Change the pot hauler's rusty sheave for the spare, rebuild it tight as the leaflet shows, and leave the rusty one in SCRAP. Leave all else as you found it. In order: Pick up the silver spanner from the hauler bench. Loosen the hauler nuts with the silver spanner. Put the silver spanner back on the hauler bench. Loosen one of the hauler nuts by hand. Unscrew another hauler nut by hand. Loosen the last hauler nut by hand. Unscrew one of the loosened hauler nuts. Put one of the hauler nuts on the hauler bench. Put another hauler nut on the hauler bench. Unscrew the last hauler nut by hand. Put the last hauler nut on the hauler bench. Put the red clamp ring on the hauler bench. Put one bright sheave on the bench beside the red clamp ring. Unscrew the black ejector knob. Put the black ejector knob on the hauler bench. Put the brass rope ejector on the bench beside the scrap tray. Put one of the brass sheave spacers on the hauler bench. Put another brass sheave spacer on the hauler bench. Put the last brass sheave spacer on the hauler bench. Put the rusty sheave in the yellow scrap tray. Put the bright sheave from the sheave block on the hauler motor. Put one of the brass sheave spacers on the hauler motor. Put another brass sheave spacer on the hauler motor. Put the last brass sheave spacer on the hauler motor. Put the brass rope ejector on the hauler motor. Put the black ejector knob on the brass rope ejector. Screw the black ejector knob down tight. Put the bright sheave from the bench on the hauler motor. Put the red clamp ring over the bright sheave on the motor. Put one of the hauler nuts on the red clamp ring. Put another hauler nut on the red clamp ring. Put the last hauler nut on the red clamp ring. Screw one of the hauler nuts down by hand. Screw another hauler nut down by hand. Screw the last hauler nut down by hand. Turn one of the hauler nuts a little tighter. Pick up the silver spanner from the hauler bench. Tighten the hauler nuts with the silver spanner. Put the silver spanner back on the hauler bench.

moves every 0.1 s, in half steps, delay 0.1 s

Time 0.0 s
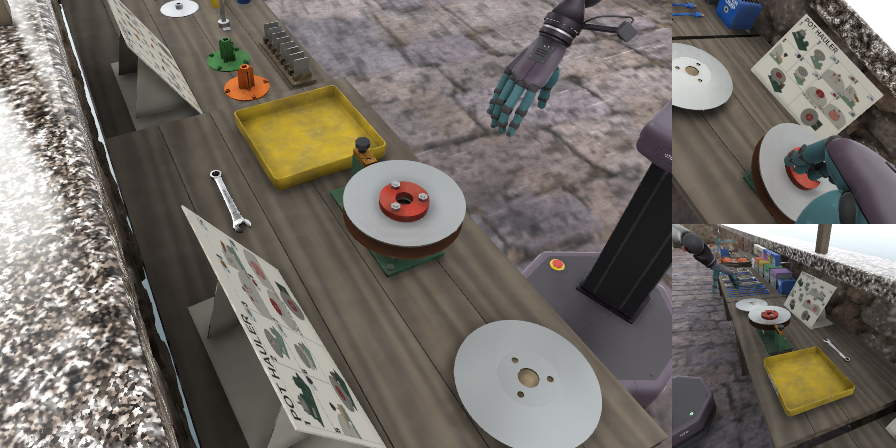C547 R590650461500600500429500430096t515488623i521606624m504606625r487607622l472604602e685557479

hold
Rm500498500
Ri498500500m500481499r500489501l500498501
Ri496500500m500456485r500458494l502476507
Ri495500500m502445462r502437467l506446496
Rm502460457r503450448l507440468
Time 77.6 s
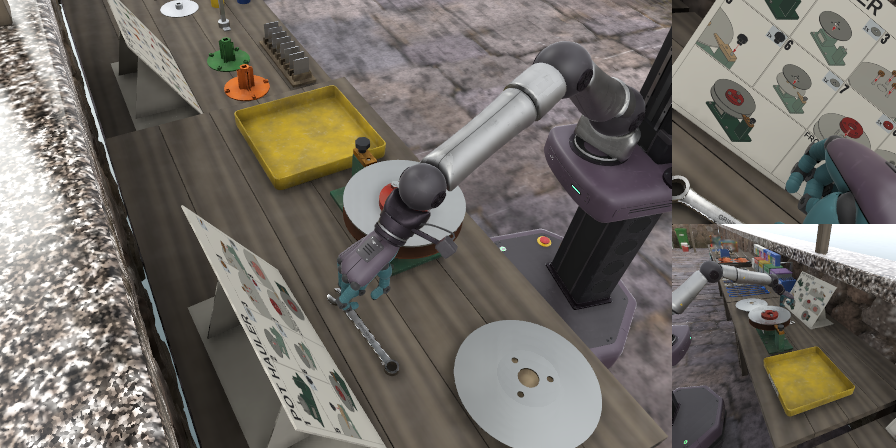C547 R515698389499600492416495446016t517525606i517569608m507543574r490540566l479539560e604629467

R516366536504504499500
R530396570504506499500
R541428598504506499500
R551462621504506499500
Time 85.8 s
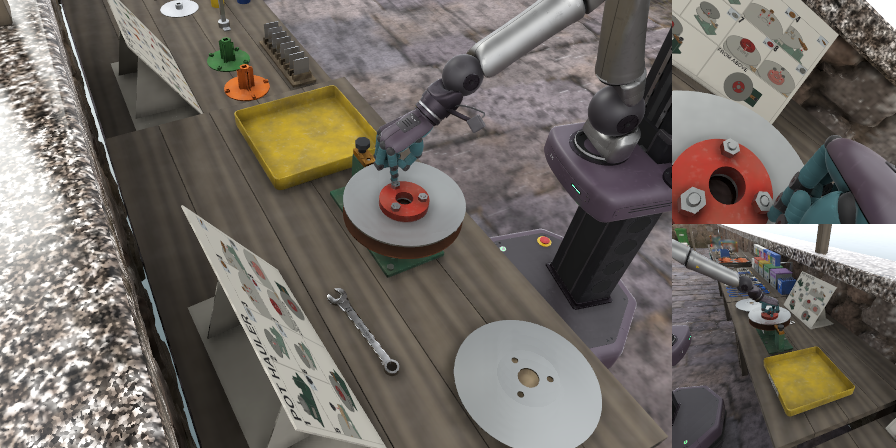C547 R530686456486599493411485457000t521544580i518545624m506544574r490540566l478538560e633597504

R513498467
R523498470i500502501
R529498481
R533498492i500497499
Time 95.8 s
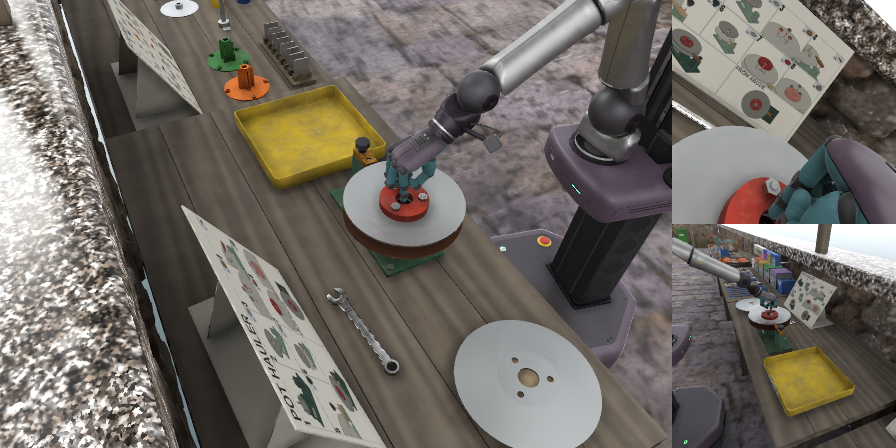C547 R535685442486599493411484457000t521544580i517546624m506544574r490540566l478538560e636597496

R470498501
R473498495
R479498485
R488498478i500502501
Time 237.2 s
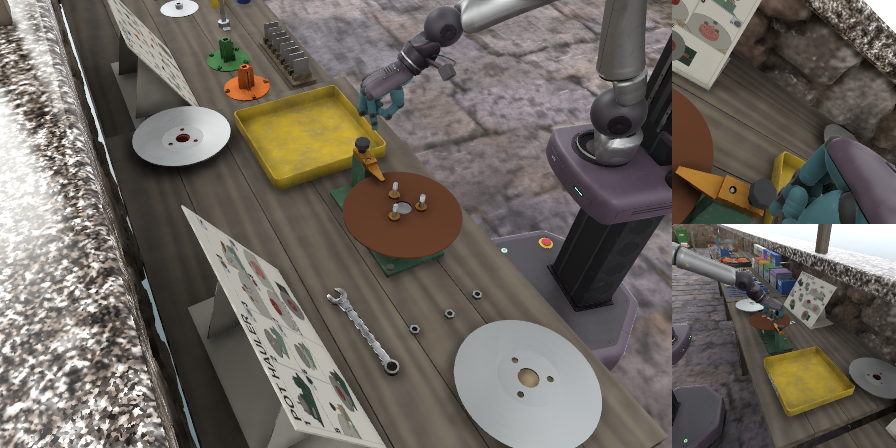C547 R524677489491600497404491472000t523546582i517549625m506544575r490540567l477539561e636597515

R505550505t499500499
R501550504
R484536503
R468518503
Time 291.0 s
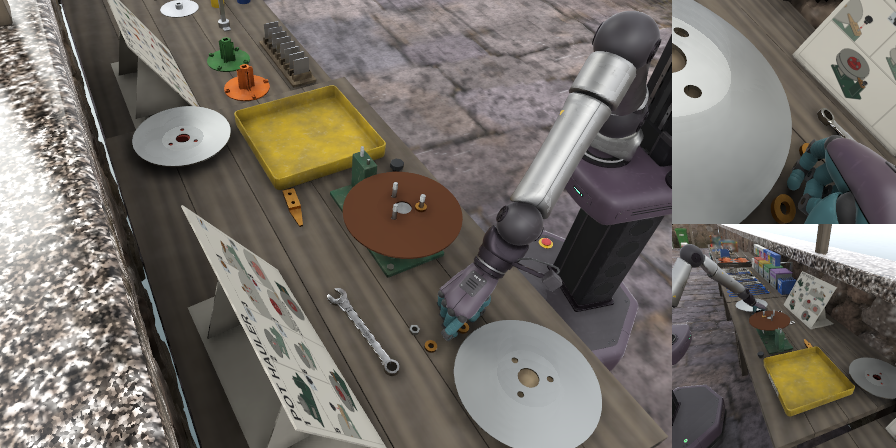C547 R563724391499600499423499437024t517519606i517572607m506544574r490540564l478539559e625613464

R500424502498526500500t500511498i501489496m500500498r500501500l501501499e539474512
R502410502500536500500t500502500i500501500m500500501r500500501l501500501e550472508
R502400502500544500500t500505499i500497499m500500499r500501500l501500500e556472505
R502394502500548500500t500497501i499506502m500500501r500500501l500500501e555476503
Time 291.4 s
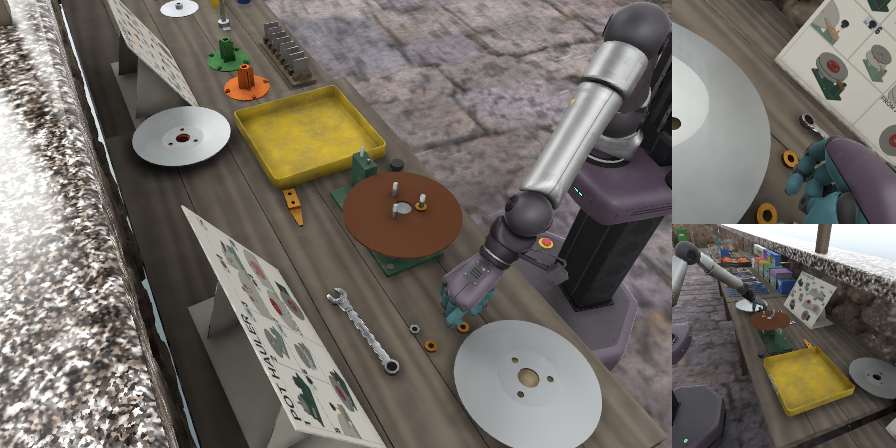C547 R563713391499600499415499447016t517525605i517568606m506544574r490540565l479539559e631609465

R502390502500550500500r500500501e551480503
R502390502500550502500t500497501e543484501
R501390504500550502500e536488500
R500398510500550502500
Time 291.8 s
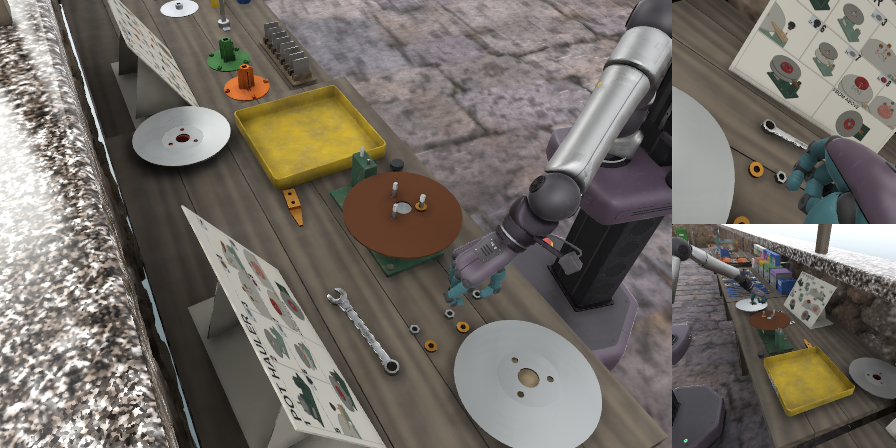C547 R563698391499600499405499468020t517523606i517571607m506544574r490540566l479539559e637607466

R496410521500548500500
R490428536500548500500
R483448556500548500500
R478468573500550500500
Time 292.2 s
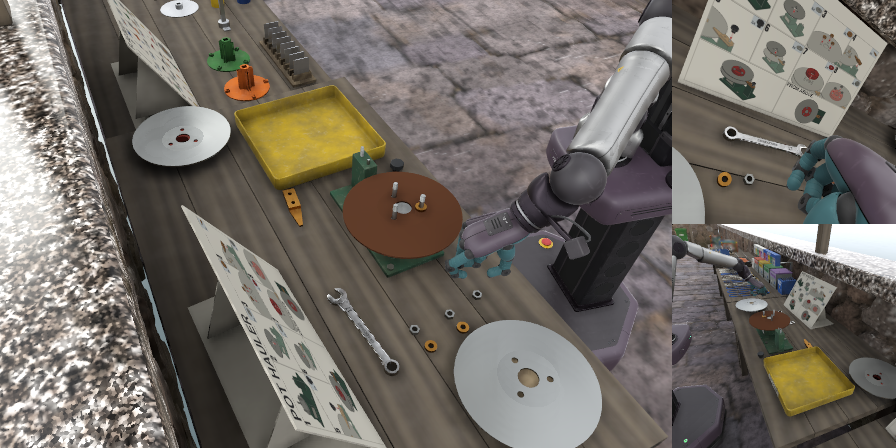C547 R562683394498600499400498497020t517522606i517572607m506544574r490540566l479539560e642605466

R473482588502550500500
R470492598502550500500
R469496603502550500500
R467498603500550500500
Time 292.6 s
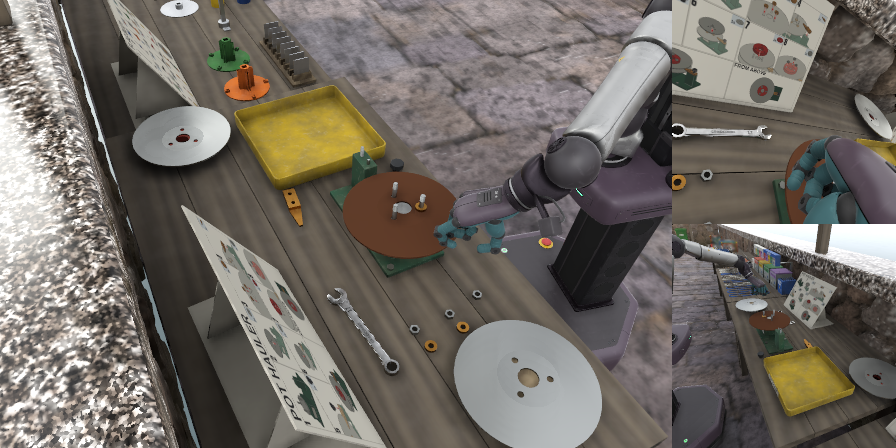C547 R558680407498600500403498524020t517522606i517572607m506544574r490540566l479539560e643604468

R467500603500550500500
R467500603500550500500
R469498603500548500500
R469498603500548500500
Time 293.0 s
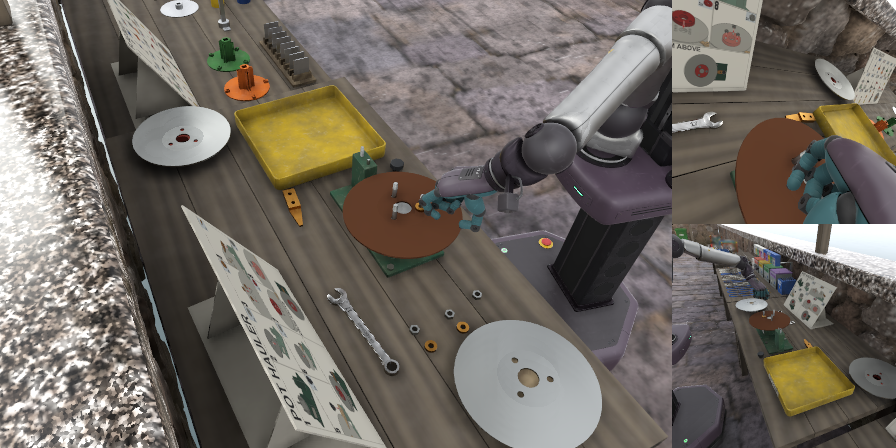C547 R552680423498600500413498549020t517522606i517572607m506544574r490540566l479539560e642604469

R467498605500550500500
R470502597502548500500
R474508586502546500500
R481518564502538500500
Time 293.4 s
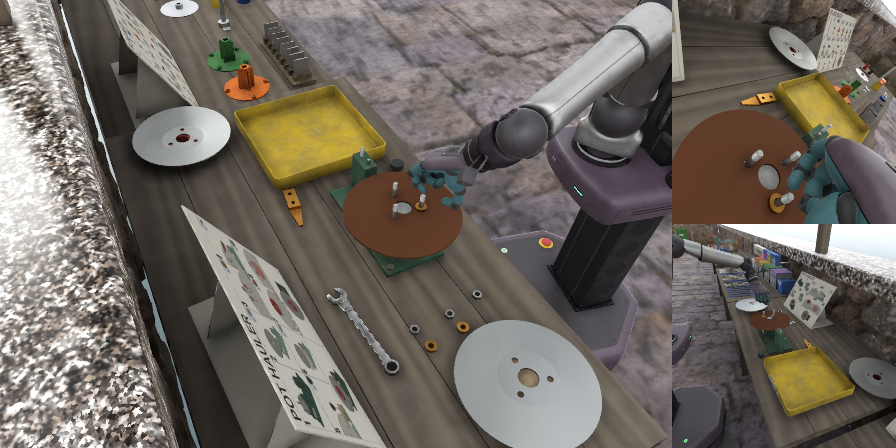C547 R547680438499600501428499570020t517522606i517572607m506544574r490540566l479539560e640604469

R489528541500530500500
R495530519500520500500
hold
hold
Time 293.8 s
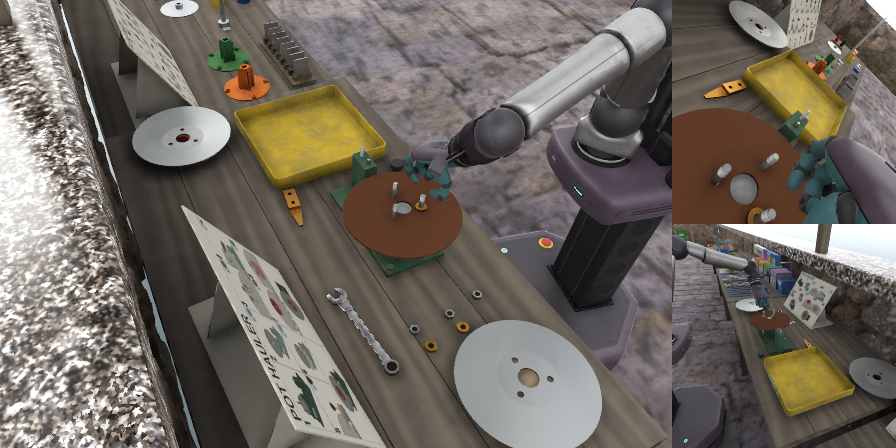C547 R546684444499600501440498580020t517522606i517572607m506544574r490540566l479539560e637606467

hold
hold
R502516502
R500534502
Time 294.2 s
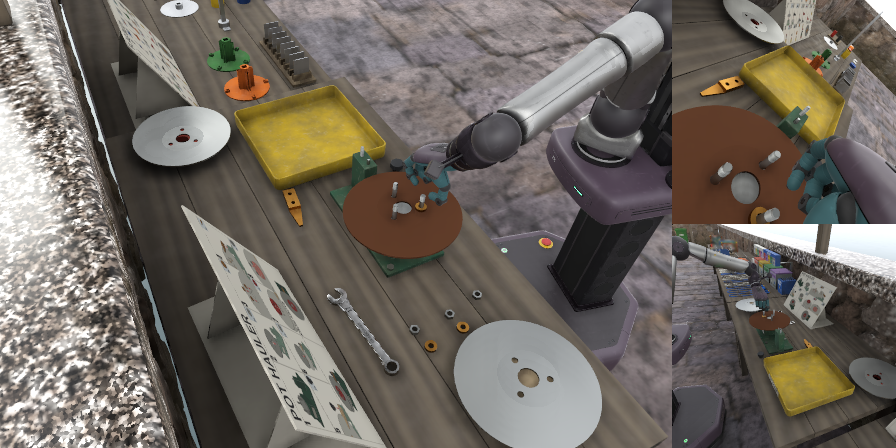C547 R545685444499600501441498581020t517522606i517572607m506544574r490540566l479539560e637606467

R501550504500498500500
R501556504
R503550504
R502540502
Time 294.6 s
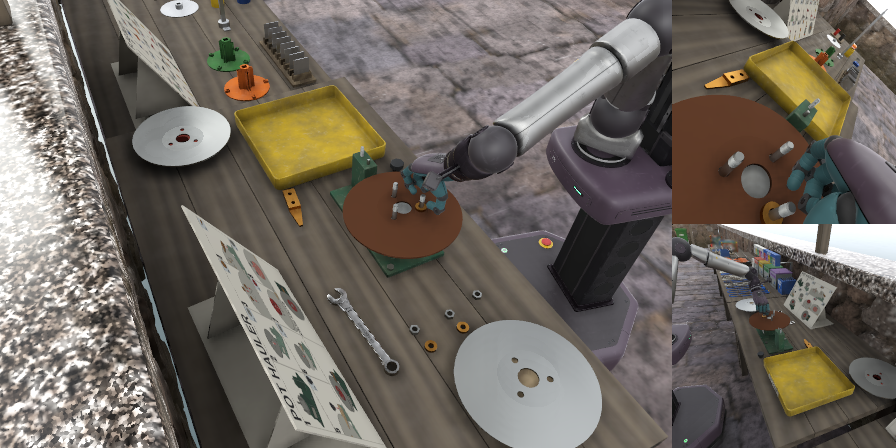C547 R545693444499600502441498581020t517522606i517572607m506544574r490540566l479539560e636608465

R502526502
hold
hold
hold
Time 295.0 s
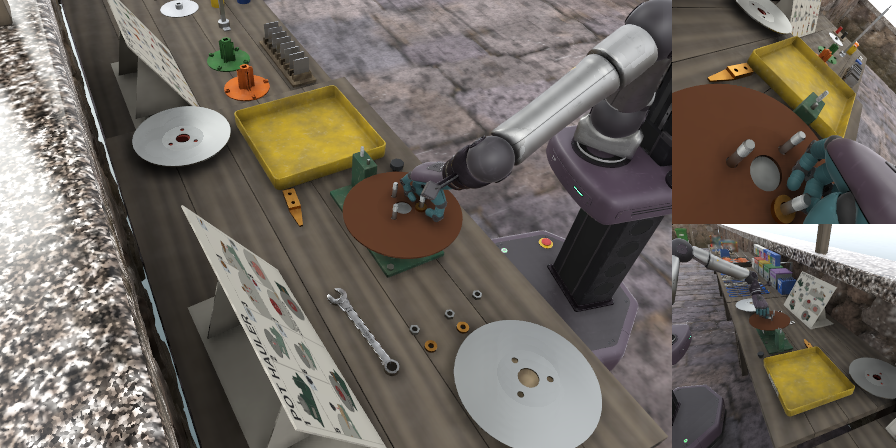C547 R546697445499600501441498580020t517522606i517572607m506544574r490540566l479539560e635609464

hold
Rt501505500i501495500
hold
Ri500495500
Ri500496500
Ri500496500
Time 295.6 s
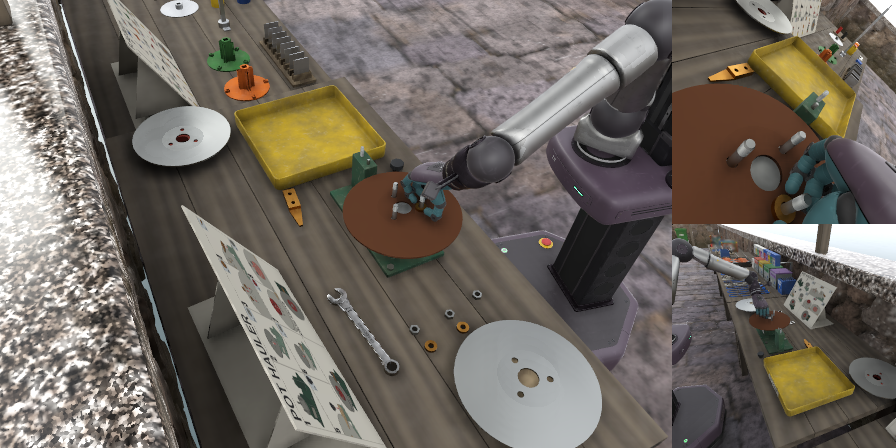C547 R546697445499600501441498580013t517527606i517566607m506544574r490540566l479539560e635609464

Rt500502500i501496500
Rt500503500i501496500
Rt500504500i500496500
Rt500501499i500498499r500500499
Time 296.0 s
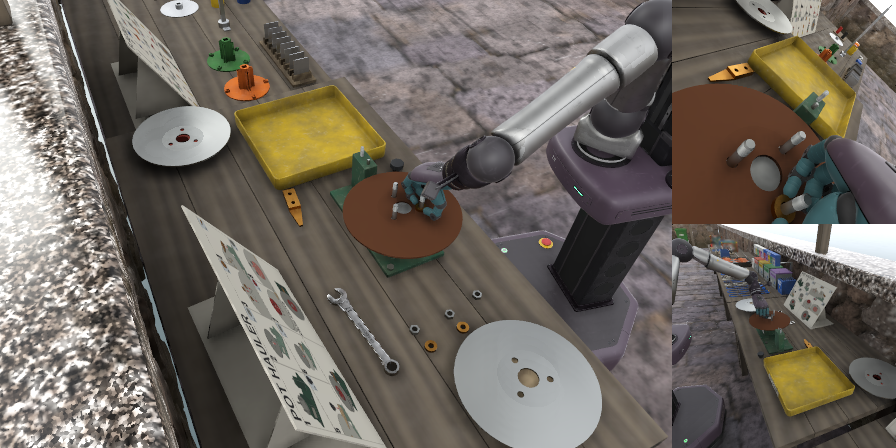C547 R546697445499600501441498580009t517529606i518563608m506544574r490540566l479539560e635609464

Rt500504498i500496498m500500497r500500497l500500498
Rt500507497i501493496l501500497
Rt500505498i501494497m500500497r500500497
Rt500506498i501493497m500500497r500500497l501501497
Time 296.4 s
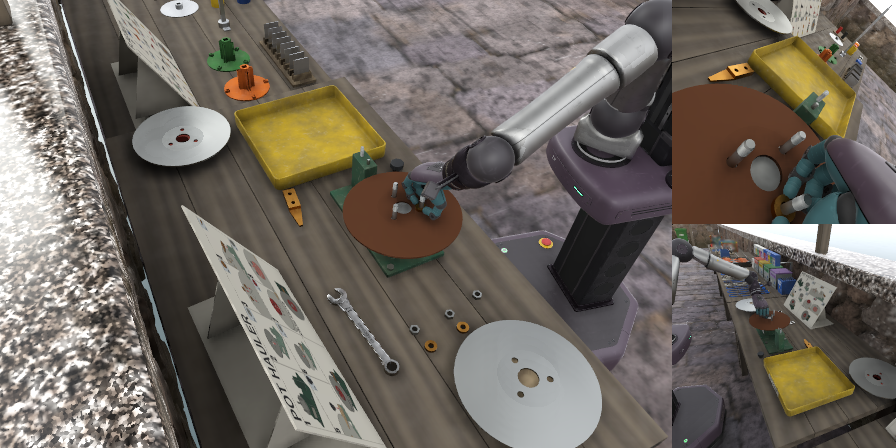C547 R546697444499600501441498580008t518530606i518563608m506544572r490540563l479539557e635609464

R500500502m500500497r500500497
Rm500500497r500500497l500500498
Rm500500497r500500497l500500498
hold
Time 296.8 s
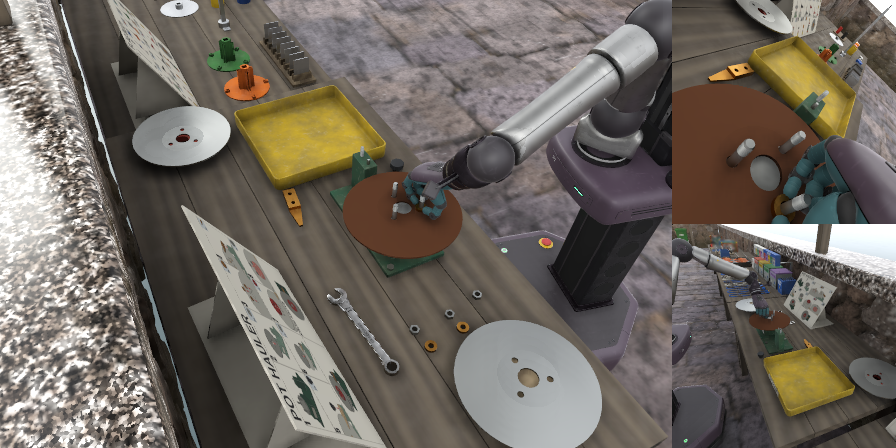C547 R546697444499600501441498580008t518530606i518563608m506544569r490540560l479540555e635609464

Rt500505497m500500497r500501498l500501498
hold
hold
R500486502m500500497r499501499l500501499
R500474502
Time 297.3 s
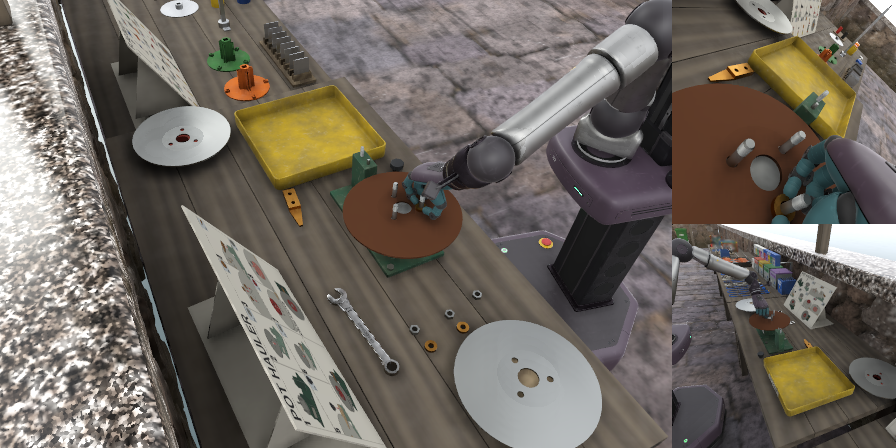C547 R546697444499600501441498580008t518530606i518563608m506544566r490541558l479541552e635609464

R500460502
R500452502m500501499r500501499l500500499
R500450502
R500450502
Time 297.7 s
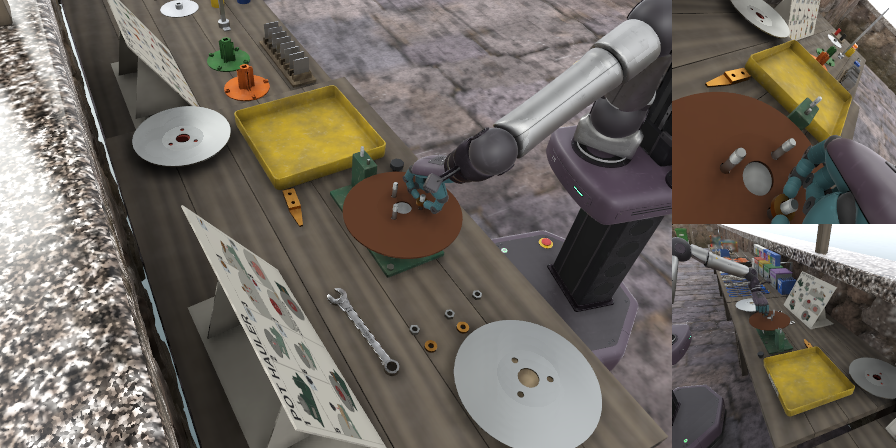C547 R546692444499600502441498580008t518530606i518563608m506545563r490542556l478542551e636608465

R500450502500494500500t499504498r500501499
R502450500500486500500t499501499i501496498
R514454487500474500500t499500499i501497498r500501500l501500501
R529462471500464500500m500499501r500500501
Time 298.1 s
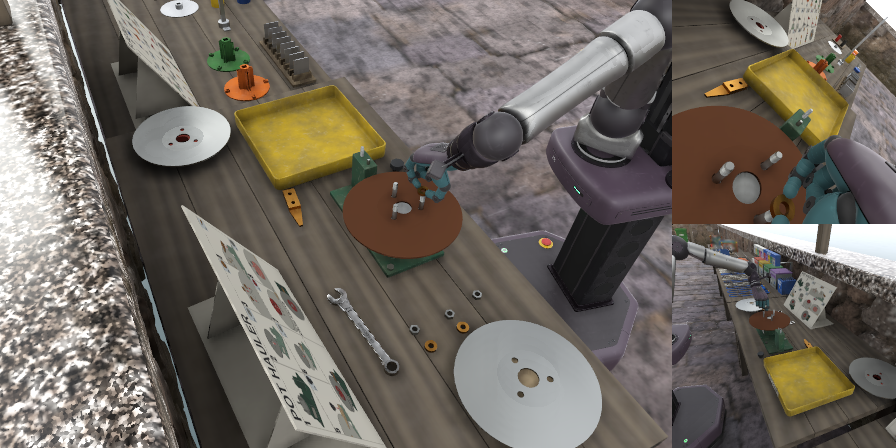C547 R546683444499600502436498577009t518530606i518562608m506545563r490543556l478542551e638605468

R546476447500454500500r500500502
R557486431500450500500t500503499i500496499m500499502
R565494420500448500500
R569496417500448500500
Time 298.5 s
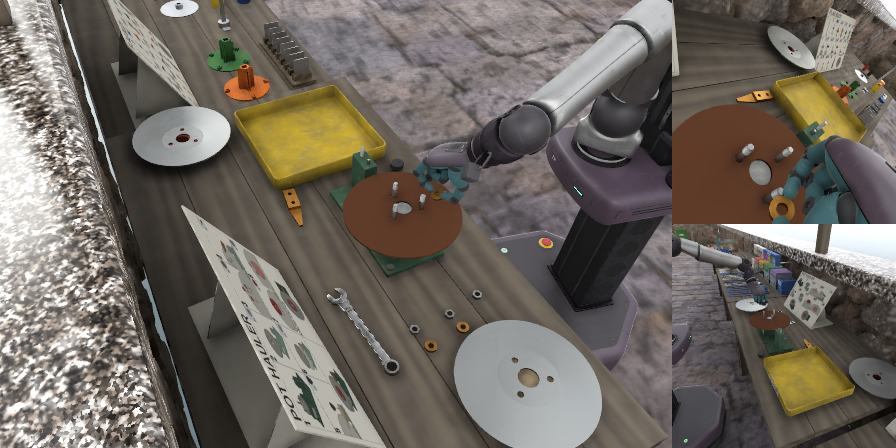C547 R553680434499600501419498559008t517530607i518562608m506544565r490543557l479542552e644601473

R571498415498446500500
R571498417498446500500
R571498417498446500500
R571498417500448500500
